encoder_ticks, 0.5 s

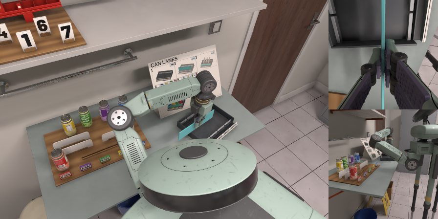R joints 8 116 69 103 59 102 -24, 394 -395 114, -1 0 -100, -100 8 1, 3. Torso joints 579. Base. Camera 20 252 948, 47 -51 -72, -71 -71 4
2138,3365,2837,3216,2719,3213,1770,3,579,0,0,2048

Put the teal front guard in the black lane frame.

2361,3388,2942,3052,2752,3194,1714,0,579,0,0,2048
